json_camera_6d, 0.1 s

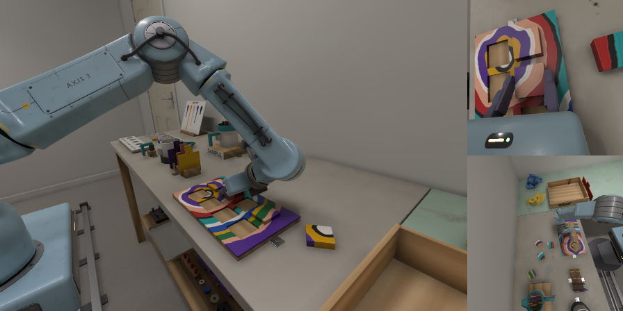R 14 88 595, -46 40 79, 80 -20 56, 49. Camera 302, -6 -95 -32
{"arm": {"position": [0.014, 0.088, 0.595], "rotation": [-0.382, -0.894, 0.234, 0.803, -0.196, 0.562], "gripper": 0.049}}

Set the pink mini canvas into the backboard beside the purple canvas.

{"arm": {"position": [0.013, 0.091, 0.595], "rotation": [-0.392, -0.903, 0.176, 0.800, -0.240, 0.550], "gripper": 0.043}}
